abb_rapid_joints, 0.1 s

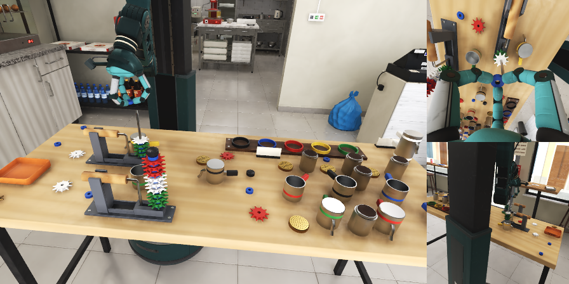R joints -31 5 134 -22 -103 -158, 381 130 231, 1 0 -100, -100 5 -1, 18, tips 0 -18 135, 15 9 135, -15 8 136. Torso joints 839. Base. Camera 967 594 521, -82 -27 -51, -33 94 3
MoveAbsJ [-30.5,5.4,133.6,-21.6,-102.7,-158.4], vmax, fine, tool0;
g_MoveTo 18.5;
Set_thumb [0.0,-18.4,135.4];
Set_index [15.0,8.7,135.5];
Set_middle [-14.6,8.4,135.5];
Set_torso [838.8];
Set_base [0.0,0.0,0.0];

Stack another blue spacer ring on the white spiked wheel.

MoveAbsJ [-33.5,4.7,135.9,-23.3,-105.4,-157.4], vmax, fine, tool0;
g_MoveTo 3.5;
Set_thumb [0.0,-15.4,133.6];
Set_index [9.7,5.5,132.1];
Set_middle [-8.6,5.0,131.5];
Set_base [-0.3,0.0,0.0];
